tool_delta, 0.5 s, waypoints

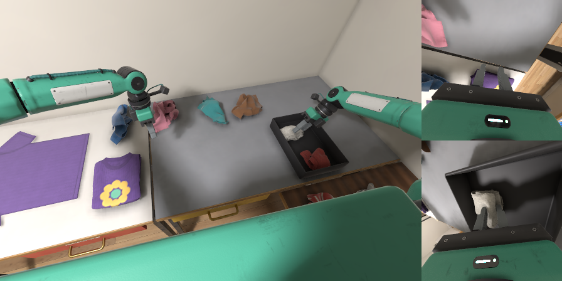R 406 663 534, -51 85 -12, 83 52 20, 22. L -222 543 432, 9 98 -18, 40 -20 -89, 29. Base. Head -12 54. Camera 1505, 0 81 58, 100 0 0

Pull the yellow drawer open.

R500502487497500500500 L500500500500500500500 B500500500
